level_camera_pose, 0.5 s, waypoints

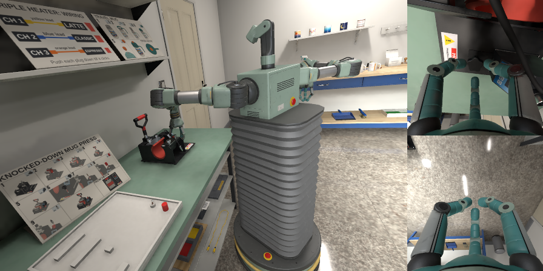R 700 394 1401, 0 100 0, -59 0 81, 14, tips 0 -15 147, 13 8 146, -13 7 146. L -238 480 1195, 0 100 1, -96 0 -28, 38, tips 0 27 147, 24 -13 147, -23 -14 147. Base. Camera 1372, -6 38 92, 99 15 0
R675599600500600500441500581014t500500500i500500500m500500500 L441620549500600501404500472038t500500500i500500500m500500500 B500500500

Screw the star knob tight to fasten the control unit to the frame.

Ri500501500m500501500 L441620549500600501404500472011t500487498i486507497m514508497
